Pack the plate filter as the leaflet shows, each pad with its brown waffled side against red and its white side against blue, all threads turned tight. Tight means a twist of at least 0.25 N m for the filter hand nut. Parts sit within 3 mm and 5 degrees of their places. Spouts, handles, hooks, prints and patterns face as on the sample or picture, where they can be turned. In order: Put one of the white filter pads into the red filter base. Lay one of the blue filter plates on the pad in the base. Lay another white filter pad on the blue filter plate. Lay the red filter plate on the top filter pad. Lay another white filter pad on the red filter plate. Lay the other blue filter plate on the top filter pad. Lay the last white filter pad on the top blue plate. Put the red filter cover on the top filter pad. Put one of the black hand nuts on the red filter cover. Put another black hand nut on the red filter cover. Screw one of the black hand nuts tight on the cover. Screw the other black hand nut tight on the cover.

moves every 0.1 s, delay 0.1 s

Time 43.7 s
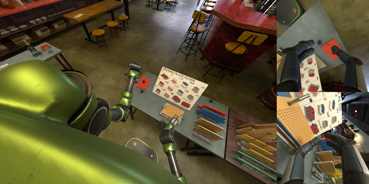C557 R587691316568510573527404488015t500483646i512515647m488515647e562652190 L491671398500600500466500594046t500532646i512469647m488469647e475649305

R545468508521530526500
R546472509521530526500
R548475509521530526500
R549477509521530526500
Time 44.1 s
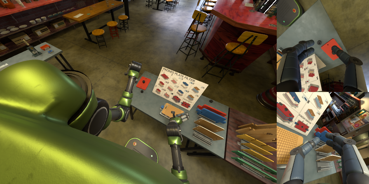C557 R601681319584518551543420458015t500483646i512515647m488515647e559654196 L491671398500600500466500594046t500532646i512469647m488469647e475649305

R550480510521530526500t500497500i500503500m500503500
R551482510521529526500
R553484511521529526500t500498500
R554486511521529526500
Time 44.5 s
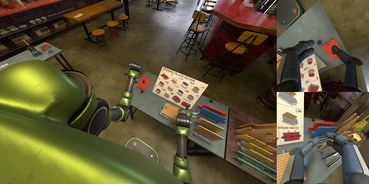C557 R619675322589537526543450425019t500482646i512517647m488517647e559656210 L491671398500600500466500594046t500532646i512469647m488469647e475649305

R556489511521529527500
R557491511521529527500
R558493511520529528500
R558496511519528529500
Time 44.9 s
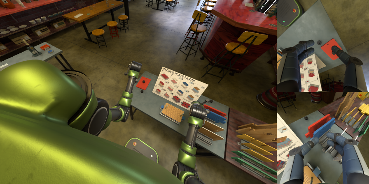C557 R638671326578561508524482404020t500481646i512518647m488518647e565655227 L491671398500600500466500594046t500532646i512469647m488469647e474649305

R558499511518528530500
R558502510516528531500
R556506510513528532500
R554511509510527533500
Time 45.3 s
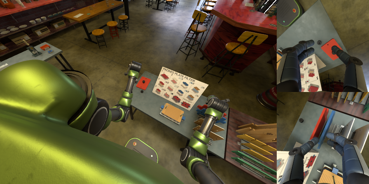C557 R657672331552585500491506401020t500481646i512518647m488518647e579649244 L491671398500600500466500594046t500532646i512469647m488469647e474649305

R547515508506525533500
R539517506502523532500
R529519504499518527500
R519522502497512519500
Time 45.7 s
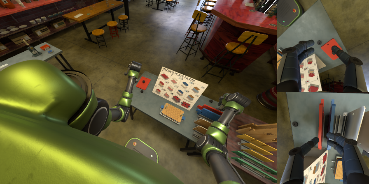C557 R673677334514599496459503409020t500481646i512518647m488518647e599635257 L491671398500600500466500594046t500532646i512469647m488469647e474649304

R510524500497506511500
R503523500
R500519499500501501500
R499513499
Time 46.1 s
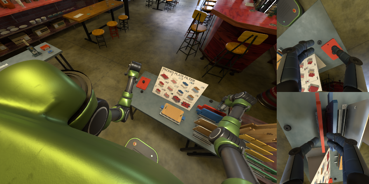C557 R678685335495600492450491414020t500481646i512518647m488518647e609624264 L491671397500600500466500594046t500532646i512469647m488469647e474649304

R499508498
hold
hold
hold
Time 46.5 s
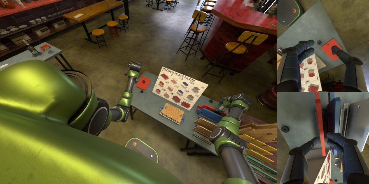C557 R678689335495600493449491414020t500481646i512518647m488518647e610624264 L491671397500600500466500594046t500532646i512469647m488469647e474649304

hold
hold
hold
R498498500
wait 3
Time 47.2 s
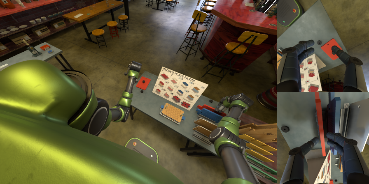C557 R678689335496600493449491414020t500481646i512518647m488518647e609624264 L491671398500600500466500594046t500532646i512469647m488469647e474649304

R499503499
R500508498
R500512498
R500513499t500505500i500496500m500496500
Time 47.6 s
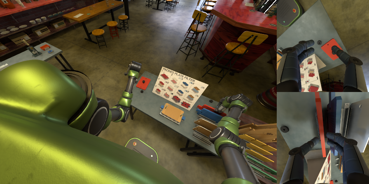C557 R678691335496600493449491414020t500481646i512518647m488518647e610624264 L491671398500600500466500594046t500532646i512469647m488469647e474649304

R499515500i500495500m500495500
R499516500t500505500i500495500m500495500
R499511499t500506500i500495500m500495500
R499505499t500505500i500495500m500495500
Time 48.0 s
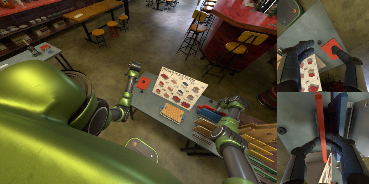C557 R678697336496600493449491414010t500487646i512513647m488513647e611622265 L491671397500600500466500594046t500532646i512469647m488469647e474649304

Rt500501499i500499499m500499499
Rt500512494i500490496m500490496
Rt500523487i500481491m500481491
Rt500530481i500475487m500475487
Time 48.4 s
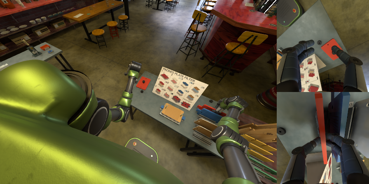C557 R678697336496600493449491414007t500488645i512512647m488512647e611622265 L491671398500600500466500594046t500532646i512469647m488469647e474649305

Rt500529482
R499498499t500528483
R499495499
R499491499
R499479499
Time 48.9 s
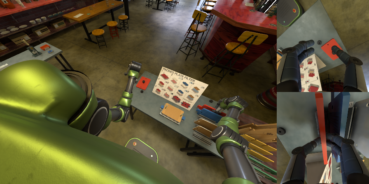C557 R678697336496600493449491414005t500489644i512512646m488512646e611622265 L491671397500600500466500594046t500532646i512469647m488469647e474649304

R499465499
R499444499
R497428498
R489421497
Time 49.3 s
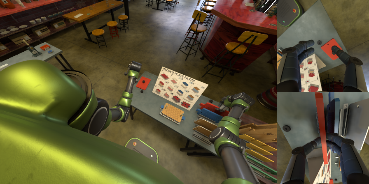C557 R678684336496600493449492414005t500490644i512512646m488512646e609624264 L491671397500600500466500594046t500532646i512469647m488469647e474649304

R478425497500499498500
R470444496502495490500
R465463496503489480500
R459477494502484472500
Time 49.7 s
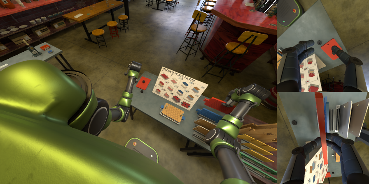C557 R671661335503600495452497413005t500490644i512512646m488512646e605628262 L491671397500600500466500594046t500532646i512469647m488469647e474649304

R454483494500480468500
R450487494496479467500
R449490494493478467500
R448494494490478468500
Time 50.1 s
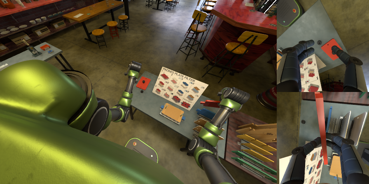C557 R657655333541591500475511404005t500490644i512512646m488512646e588643253 L491671398500600500466500594046t500532646i512469647m488469647e474649304

R449497493488477469500
R449500493485477470500
R450503493484477471500
R452505494483478471500
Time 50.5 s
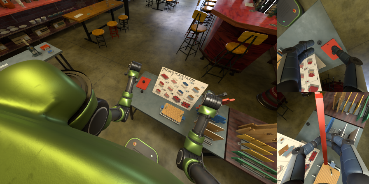C557 R638654330574567505509498400005t500490644i512512646m488512646e569653237 L491671398500600500466500594046t500532646i512469647m488469647e474649305

R453507494482478471500
R455508493482478471500t500527484i500475487m500475487
R456510493481478472500
R458511493481478472500
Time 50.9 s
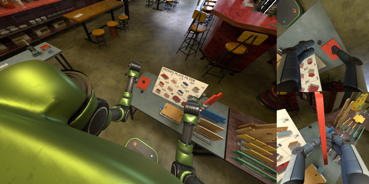C557 R624656329589543514527474407005t500489644i512512646m488512646e562655226 L491671398500600500466500594046t500532646i512469647m488469647e474649305

R459512493481478472500
R460514493481478472500
R461515493481478472500
R462517493481478472500
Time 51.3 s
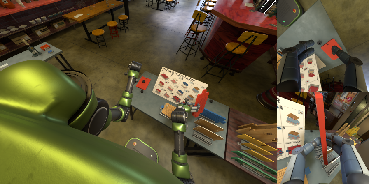C557 R610660327593516532536444425005t500489644i512512646m488512646e559656212 L491671398500600500466500594046t500532646i512469647m488469647e474649305

R463518493481478471500
R465520493481479471500
R466522493482479471500
R467525493482479471500
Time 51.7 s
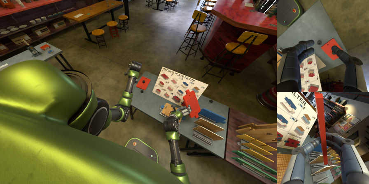C557 R597666325584494555527418450005t500489644i512512646m488512646e560655201 L491671398500600500466500594046t500532646i512469647m488469647e474649305

R468527493482479471500
R470532493481479470500
R472536494482481472500
R478539496486485478500
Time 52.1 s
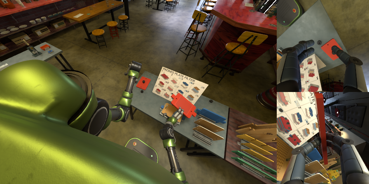C557 R586676324562482576504404474005t500489644i512512646m488512646e562653193 L491671398500600500466500594046t500532646i512469647m488469647e474649305

R485540497491491486500
R493534498
R497527499498498498500
R499518499
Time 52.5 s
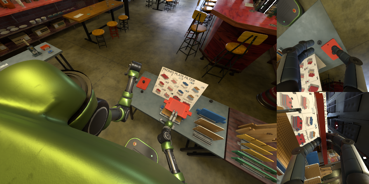C557 R581689323550481584490402483005t500490644i512512646m488512646e563653192 L491671398500600500466500594046t500532646i512469647m488469647e474649305

R500511499t500526485i500475486
R500505498
hold
hold
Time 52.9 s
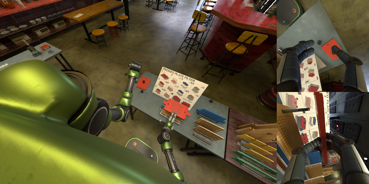C557 R581693323550481585490402484005t500489644i512512646m488512646e563653194 L491671398500600500466500594046t500532646i512469647m488469647e474649305

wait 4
R501499499
hold
hold
hold
R499502499
R499504499499500501500
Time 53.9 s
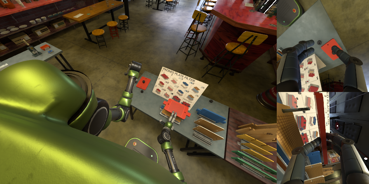C557 R581693323550481585490402484005t500489644i512512646m488512646e563653194 L491671398500600500466500594046t500532646i512469647m488469647e474649305

R498508500498500501500
R499510499498500502500
R499511499498500501500
R499510499
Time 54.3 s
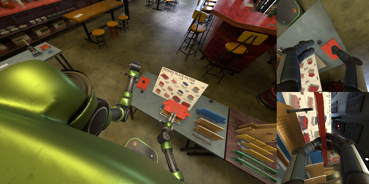C557 R580695323550484585492401486005t500489644i512512646m488512646e563654194 L491671398500600500466500594046t500532646i512469647m488469647e474649305

R499509499
R500507499
hold
R500501499
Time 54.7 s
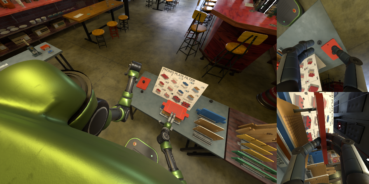C557 R580699323550485585492401487005t500489644i512512646m488512646e562654196 L491671398500600500466500594046t500532646i512469647m488469647e474649305

hold
hold
R500502499498501502500
R500506499495501504500t500526486i500474486m500474486
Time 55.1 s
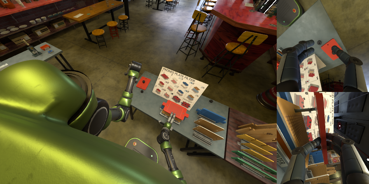C557 R580699323550485585492401487005t500489644i512512646m488512646e562654196 L491671398500600500466500594046t500532646i512469647m488469647e474649305

R500511499491500506500
R500514499489500507500t500520490i500480490m500480490
R500513499490500507500t500507497i500493497m500493497
R499509500492500505500t500499500i500501500m500501500
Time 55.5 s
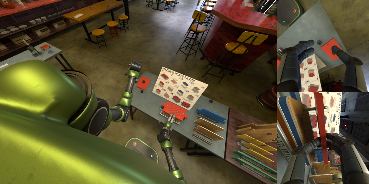C557 R581704323551498586499400498006t500489644i512512646m488512646e562654196 L491671398500600500466500594046t500532646i512469647m488469647e474649305

Rt500498500i500502500m500502500
R499501499t500498500i500503500m500503500
hold
Ri500501500m500501500
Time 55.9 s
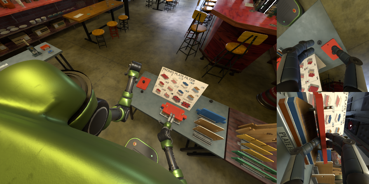C557 R580706323551504586502400504012t500485645i512514646m488514646e562654196 L491671398500600500466500594046t500532646i512469647m488469647e474649305

hold
Rt500501499
hold
R499500499
R499501498t500502499
R498502496
R497503494
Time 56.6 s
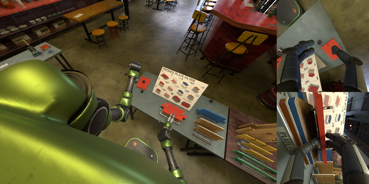C557 R580706323551504586502400503013t500485644i512515646m488515647e562654196 L491671398500600500466500594046t500532646i512469647m488469647e474649305

R496505492
R495506491t500499500i500503500m500503500
R495507490t500496501i500504500m500504500
R495506490t500494501
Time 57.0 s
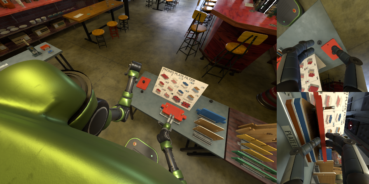C557 R579708321551504586502400503014t500485644i512516646m488516646e563654195 L491671398500600500466500594046t500532646i512469647m488469647e475649305

R494500487t500494501
R493491483500500501500t500494501
R500472483504505505500t500497501
R512453484508511512500t500500501
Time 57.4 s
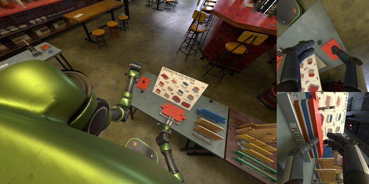C557 R577708317551504586502400504023t500479645i512519646m488519647e564653192 L491671398500600500466500594046t500532646i512469647m488469647e475649305

R522445486513519519500t500501500
R528448486515524524500
R530456486516527526500t500501500
R532462487516529527500
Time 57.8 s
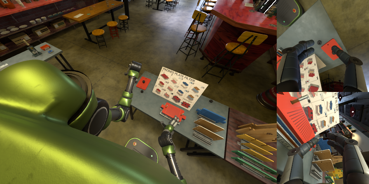C557 R583692312565507575521403490023t500479645i512519646m488519647e565651185 L491671398500600500466500594046t500532646i512469647m488469647e474649305

R533468487516530527500
R533473487516530527500
R533476487516530527500
R533479487516530526500t500503500i500498500m500498500
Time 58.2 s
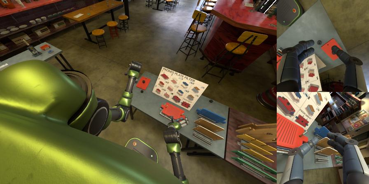C557 R595680307584520551543418462023t500479646i512519646m488519647e561651186 L491671398500600500466500594046t500532646i512469647m488469647e475649305

R534481487516531526500t500503499
R535483487517531525500t500511496i500492498m500492498
R535486487517531525500t500502500i500499500m500499500
R536488487516531525500t500508497i500494498m500493498
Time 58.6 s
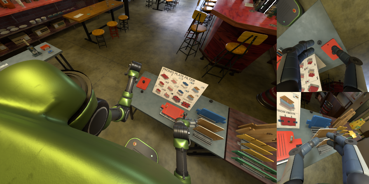C557 R608674303587542525546444431015t500484644i512516646m488516646e557653192 L491671398500600500466500594046t500532646i512469647m488469647e475649305

R536490487516532525500t500497502i500501501m500500501
R537491486516532525500t500502499i500497499m500497499
R537494486516532524500t500496502i500502501m500502501
R538496485516532524500t500498501i500501501
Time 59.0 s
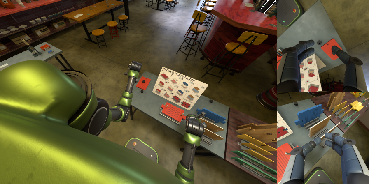C557 R620671298576565503528471409010t500487644i512513646m488513646e555655202 L491671398500600500466500594046t500532646i512469647m488469647e474649305

R538499485515532525500
R538501485515531525500
R538504485513531526500
R538508485512531527500
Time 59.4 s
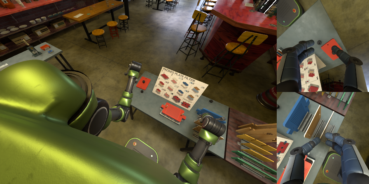C557 R633671293551586492496493400013t500485645i512515647m488514646e559656214 L491671398500600500466500594046t500532646i512469647m488469647e474649305

R537513485510530529500
R534519486509529529500
R528525489506523525500
R520530492503517519500
